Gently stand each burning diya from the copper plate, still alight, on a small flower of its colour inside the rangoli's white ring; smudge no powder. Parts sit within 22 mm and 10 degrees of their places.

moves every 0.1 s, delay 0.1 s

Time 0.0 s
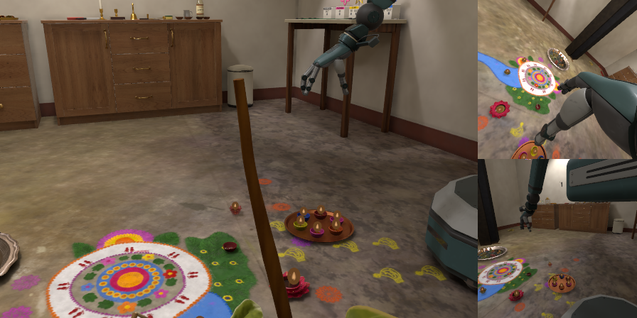C519 R565554554500600501400500498096t515488623i521606624m504606625e644429558

hold
B500500498
B500500493
B499500485
B499500477
R500500501 B499500470
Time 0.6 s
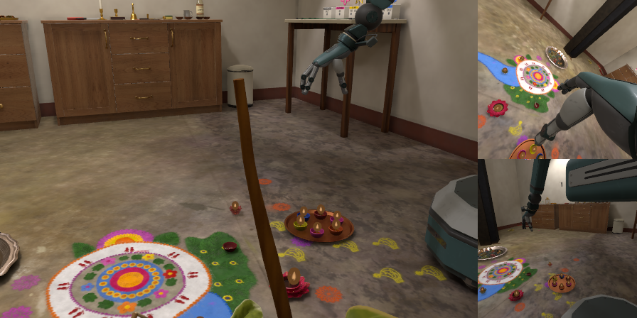C519 R565554559500600501400500501096t515488623i521606624m504606625e644429560

B499500464
B498500457
B498500451
R500500501 B498500445
R500500501 B497500440
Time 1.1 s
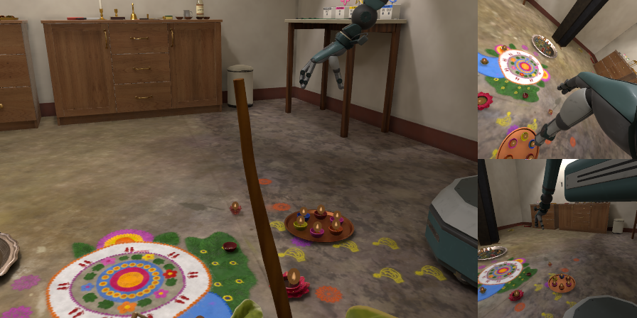C519 R568554586500600501401500516096t515488623i521606624m504606625e646429574

B497500435
B497500430
B497500426
B497500423
R501499501 B497500421
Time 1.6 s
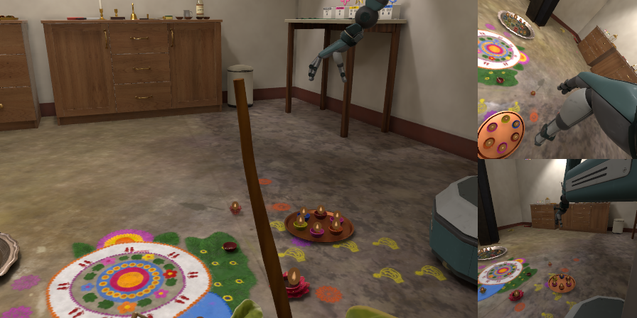C519 R582554628500600501409500541096t515488623i521606624m504606625e653429595

B497500418
B496500416
B496500415
R500500500 B497500414
B497500415
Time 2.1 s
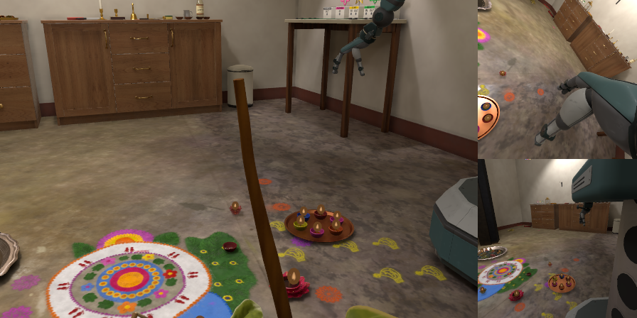C519 R612554672501600501426500567096t515488623i521606624m504606625e670429619

B496500416
B496500418
B497500420
B497500424
B497500428
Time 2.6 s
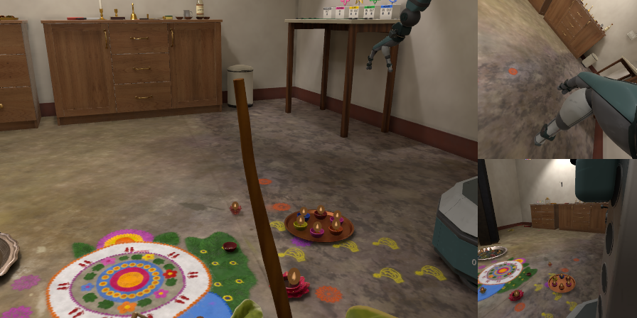C519 R650554701501600500447500585096t515488623i521606624m504606625e693429636

B497500431
R500500500 B497500436
B497500441
B498500447
R500500500 B498500453
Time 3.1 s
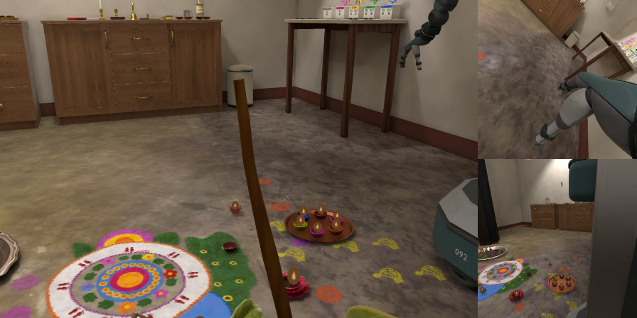C519 R692554719501600500472500596096t515488623i521606624m504606625e715429644

B498500460
B498500466
R500500500 B499500473
B499500480
R499500500 B500500487
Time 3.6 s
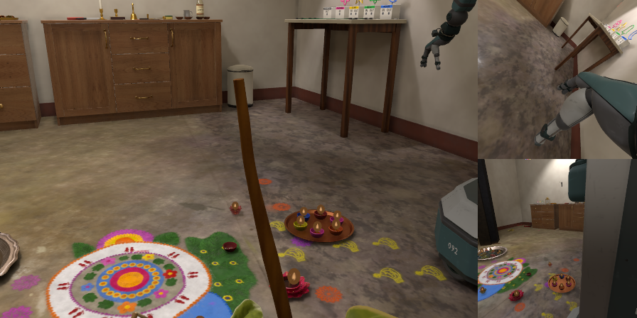C519 R714554723501600500485500599096t515488623i521606624m504606625e728429646

hold
B502500500
B505500503
R500500500 B510500506
B515500508
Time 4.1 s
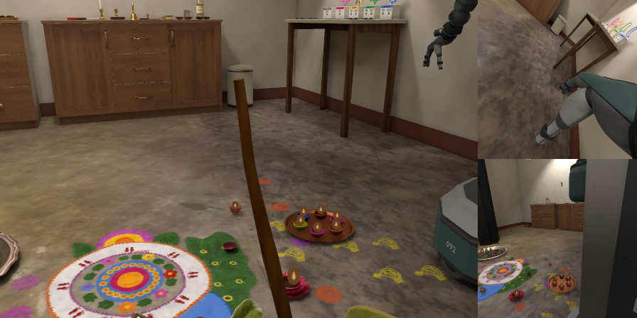C519 R716554725501600500486500599096t515488623i521606624m504606625e730429647

B519500510
B523500512
B528501514
R500500500 B532501516
B536501517
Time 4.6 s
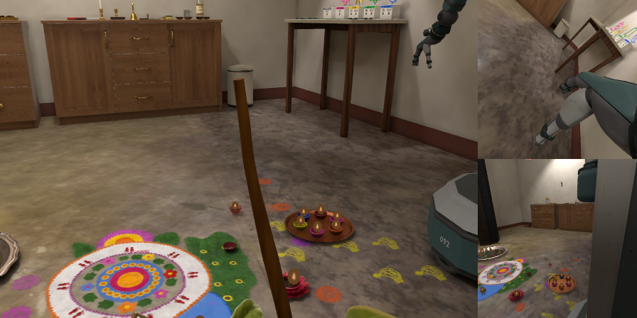C519 R707554736501600500482500598096t515488623i521606624m504606625e725429657

B540501518
B544501520
B547501521
R499500500 B551501523
B554501524
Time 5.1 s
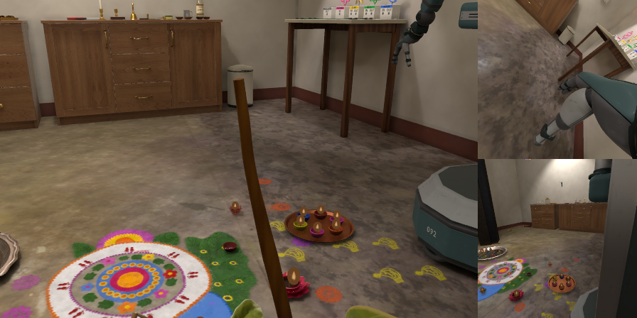C519 R692554753501600500476500597096t515488623i521606624m504606625e713429678

B557502526
B560502528
B562502528
B565502528
B567502530
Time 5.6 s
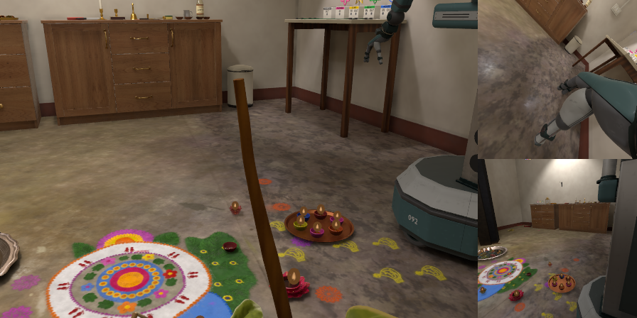C519 R666554778501600500466500594096t515488623i521606624m504606625e695429705

B569502531
B571502532
B573502533
B574502534
B574503534
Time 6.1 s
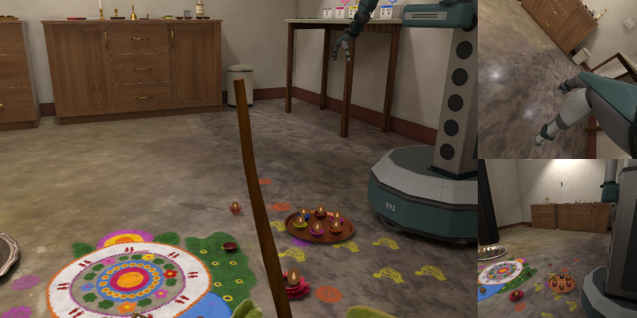C519 R628554807501600500454500589096t515488623i521606624m504606625e670429735

B575503534
B576503533
B577502533
B576503534
B576503535
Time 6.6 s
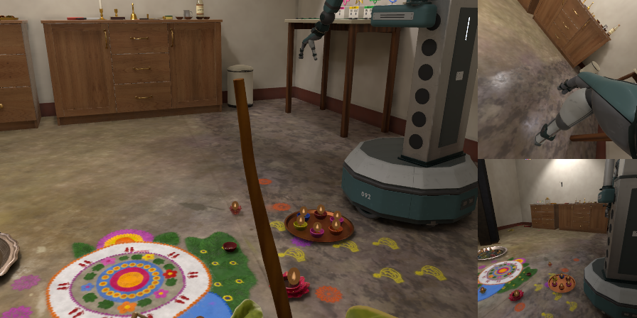C519 R588554830501600500443500582096t515488623i521606624m504606625e639429764

B575503534
B574502532
B573503533
B571503533
B570502531
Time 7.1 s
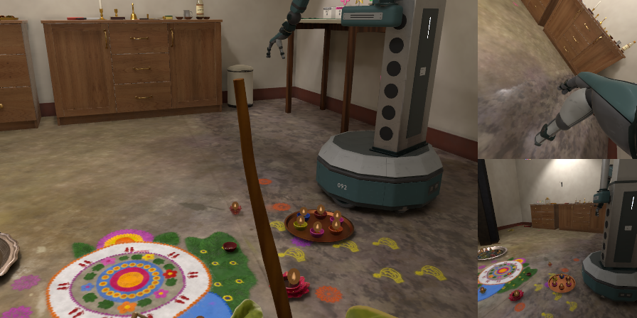C519 R549554845501600500433500575096t515488623i521606624m504606625e604429788

B568502528
B566502530
B564502530
B561502528
B558502526
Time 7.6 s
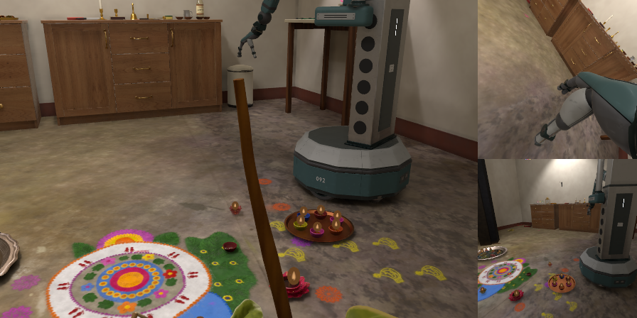C519 R506554857501600501424500565096t515488623i521606624m504606625e570429807

B555502524
B553502523
B549501521
B545501518
R501499501 B541501517
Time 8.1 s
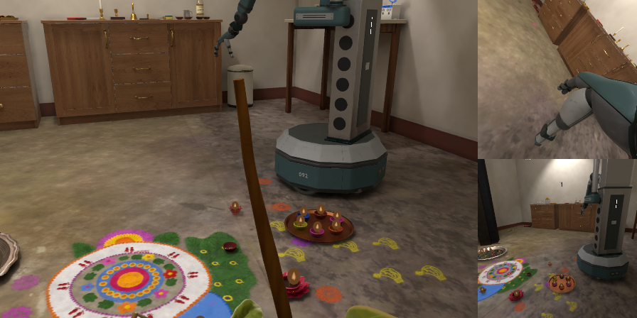C519 R476554862501600501419500559096t515488623i521606624m504606625e541429818

B538501516
R501500500 B534501514
B530501512
B526500509
B521500506
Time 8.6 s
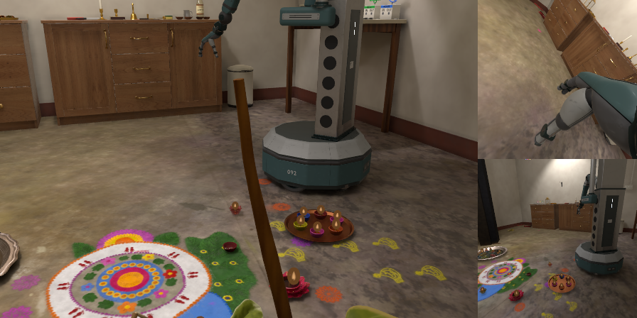C519 R452554864501600501415500553096t515488623i521606624m504606625e522429824

B517500506
B512500506
B508500505
hold
B503500505
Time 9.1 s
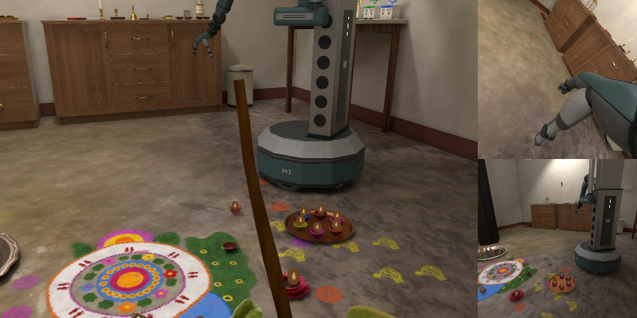C519 R445554865501600501414500552096t515488623i521606624m504606625e514429827

B506500509
B511500515
B516501519
B521501524
R499500499 B525501528
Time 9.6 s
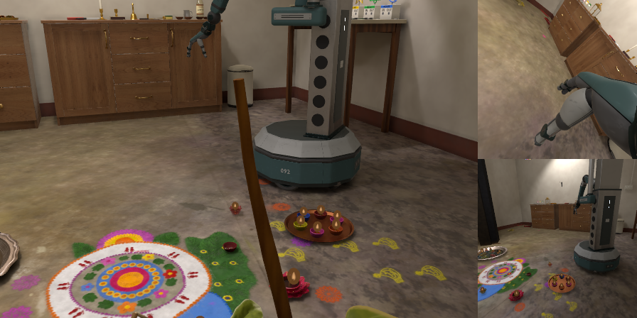C519 R435554860500600501412500547096t515488623i521606624m504606625e508429826

B530501533
B535501539
R499501500 B539502545
B543502551
B547502555
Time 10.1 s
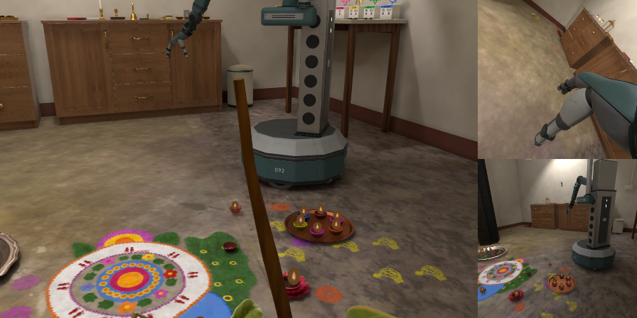C519 R408554843500600501406500533096t515488623i521606624m504606625e486429821

B551503559
B554503565
R500500499 B557504569
B560504572
R500500499 B562505575
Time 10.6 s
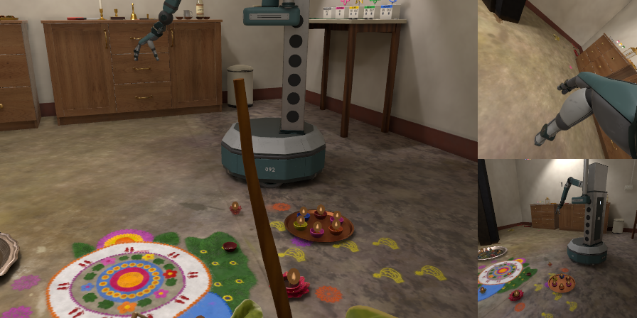C519 R375554813500600501401500512096t515488623i521606624m504606625e454429807

B565505577
B567505579
B568505580
B569506583
B570506584
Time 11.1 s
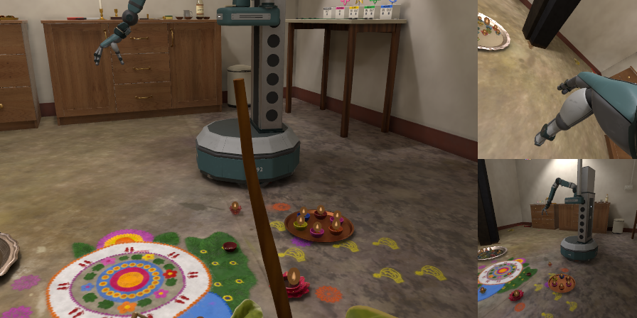C519 R342554762500600501402500483096t515488623i521606624m504606625e419429778

B571506584
B571506583
B571506584
B571506583
B570506582
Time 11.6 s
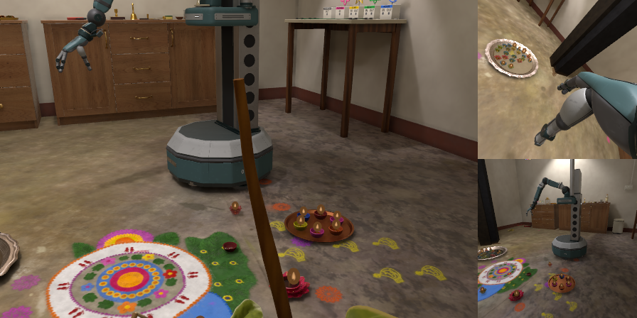C519 R324554690500600501414500449096t515488623i521606624m504606625e392429737

B568506580
B567506577
B565505574
B563505571
B560505569
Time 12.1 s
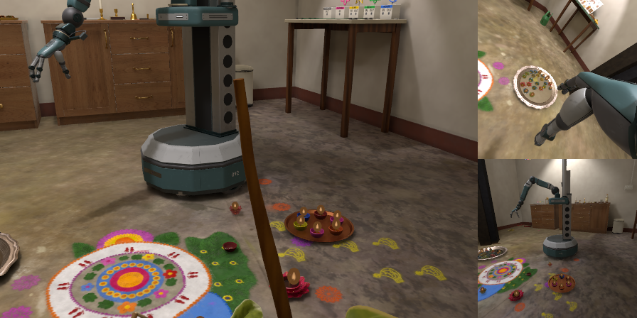C519 R329554632500600501432500427096t515488623i521606624m504606625e381429691

B558504565
B554504560
B551503557
B547503552
B544502547
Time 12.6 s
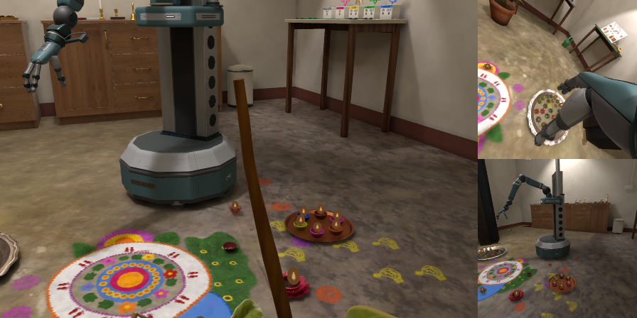C519 R350554577499600500455500411096t515488623i521606624m504606625e382429652

R500500500 B540502542
B535501537
R500499501 B531501532
R499499501 B527501527
B522500522
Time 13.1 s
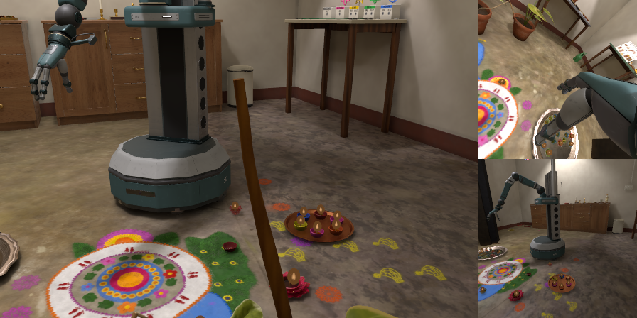C519 R368554548499600500470500405096t515488623i521606624m504606625e388429626

B517500516
B512500513
R500500500 B507500509
hold
B500500507
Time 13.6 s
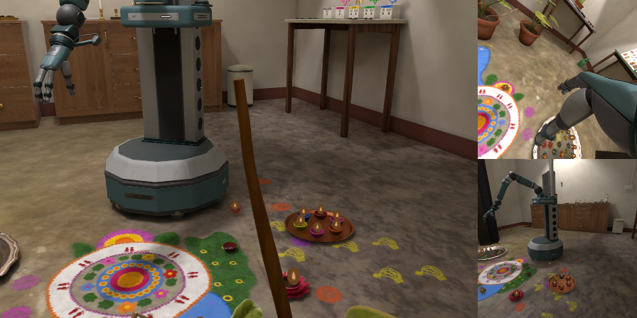C519 R374554539499600500475500403096t515488623i521606624m504606625e391429616

B500500516
B500500526
R501500500 B500500534
B500500542
B501500549
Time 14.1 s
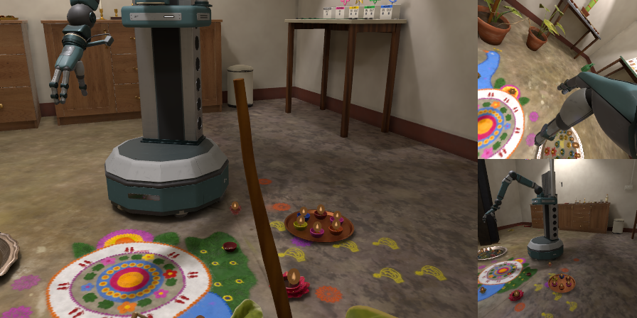C519 R388554536499600500483500402096t515488623i521606624m504606625e397429615

B501500556
R501500500 B501500562
B500500568
B500500573
B501500576
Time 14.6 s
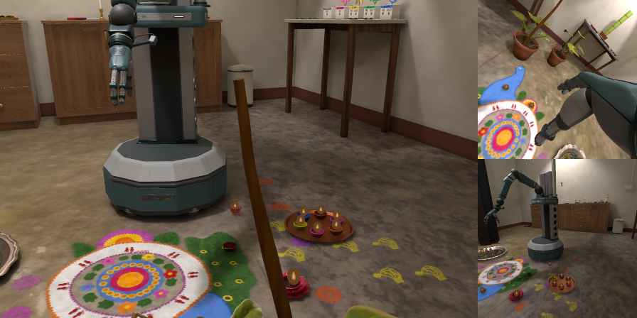C519 R427554534499600500505500400096t515488623i521606624m504606625e417429612

B501500580
B501500581
B500500583
B501500582
B501500582
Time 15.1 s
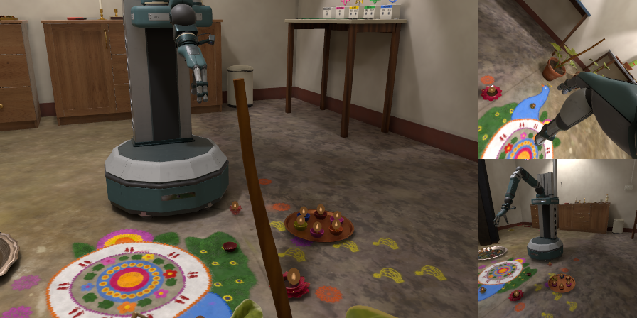C519 R477554545499600500535500406096t515488623i521606624m504606625e444429616

B501500579
B500500576
B500500572
B500501567
B501501561
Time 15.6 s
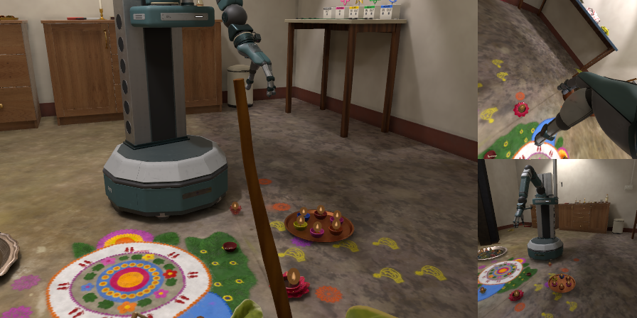C519 R520554568499600500560500420096t515488623i521606624m504606625e469429628

B501501554
B500501546
B500501538
R500499500 B500501530
R500500499 B500501522
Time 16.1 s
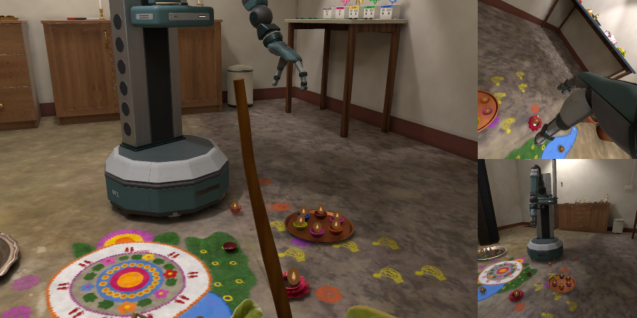C519 R543554589499600499573500432096t515488623i521606624m504606625e482429639

B500501512
R499500499
hold
hold
hold
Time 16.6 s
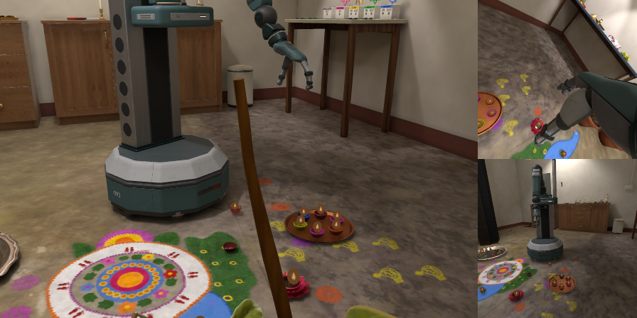C519 R546554592499600499575500434096t515488623i521606624m504606625e485429642

R503501501t500503501i500497501m500496500 B500500500
R508503503500499500500t500512501i500488501m500488500
R516506505500497500500m500488500
R522508508500496500500t500513500i500488500m500488500
R530511512500495500500t500502500i499500500m500499500
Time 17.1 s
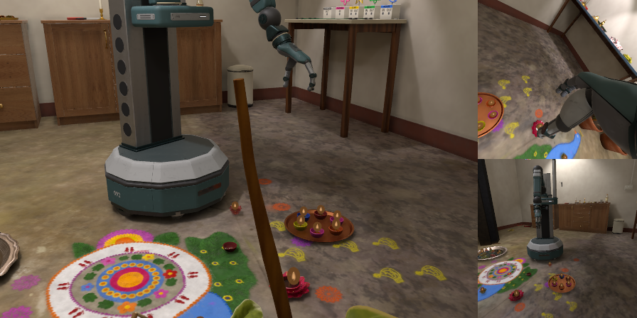C519 R551556594499600499577500436080t515499625i521594626m504595625e487431642

R535513516500495499500t500513501i500492501m500494500
R537515520500494499500t500505500i500498500m500499500
R535514521500494500500t501517500i500490500m500494500
R530512519500495500500t500497499i500500499m500498500
R524510516500496499500
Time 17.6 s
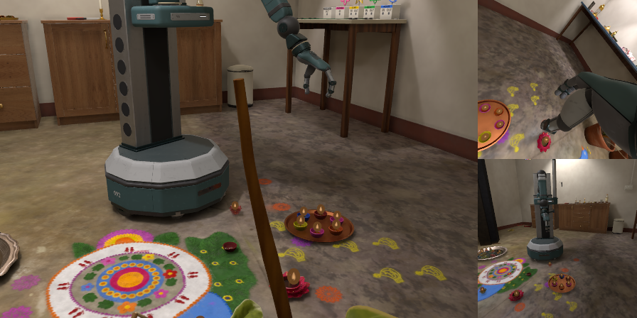C519 R569563603499600500583501445060t516512625i521586626m504589625e495442647

R517506512
R510504507500499500500
R504502504500499500500t500499500
hold
hold
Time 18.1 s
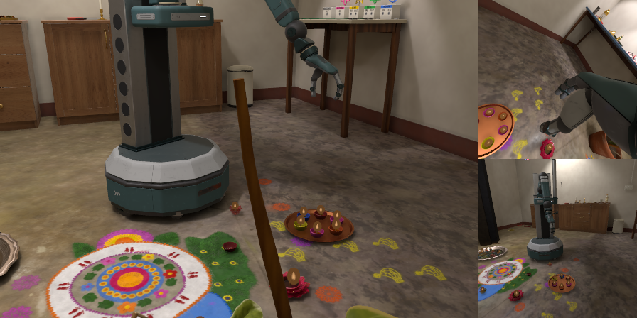C519 R575566607500600500585500448068t515505624i521588625m504588625e499447650

hold
hold
R500502500
R500506500e500506500
R500510500e500510500
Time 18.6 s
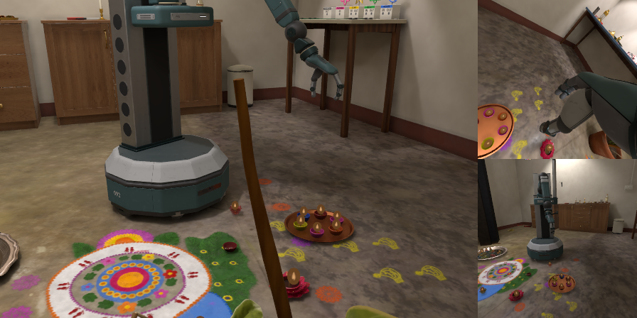C519 R575566607500600500585500448068t515505624i521588625m504588625e499448650

R500513500e500514500
R500516500e500517500
R500521500e500521500
R500524500e501524500
R500526500e501525499
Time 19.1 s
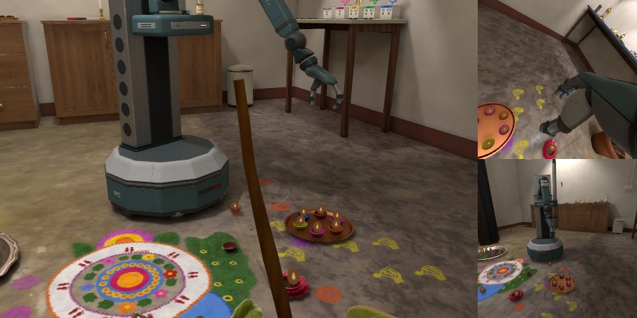C519 R575576607500600500585500448068t515505624i521588625m504588625e499456650

R500522500e501521500
R500517500e500518500
R500517500e499518500
R500522500e500522500
R500521500e500521500
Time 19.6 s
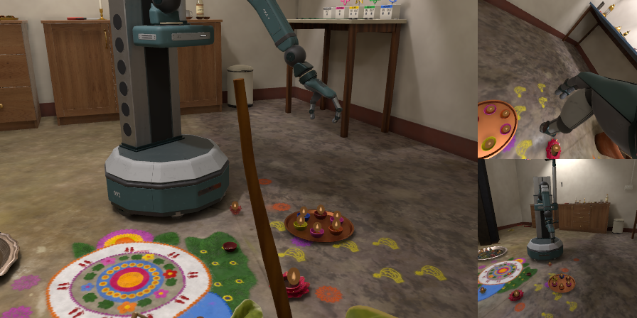C519 R575587607500600500585500448068t515505624i521588625m504588625e499467650

R500520500e500520500
R499519500e500519500
R499520500e500519500
R500519500e500519500
R500519500e500519500
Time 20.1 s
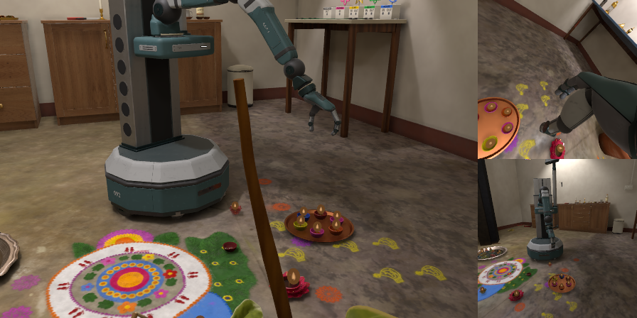C519 R575597607500600500585500448068t515505624i521588625m504588625e499479649

R500519500e500520500
R500519500e500520500
R500521500e500521500
R500521500e500521500
R500521500e500521500
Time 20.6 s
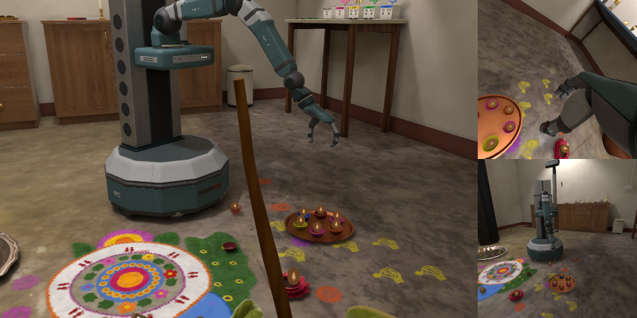C519 R575608607500600500585500448068t515505624i521588625m504588625e499489650

R500520500e500520500
R500519500e500519500
R500518500e500519500
R500521500e500521500
R500520500e500520500
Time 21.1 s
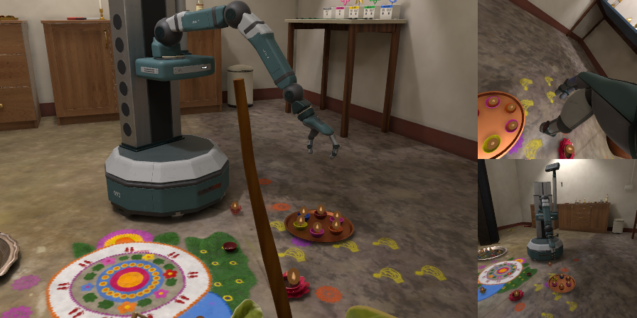C519 R575619607500600500585500448068t515505624i521588625m504588625e499500650

R500519500e500519500
R500518500e500519500
R500520500e500520500
R500519500e500520500
R500522500e500522500
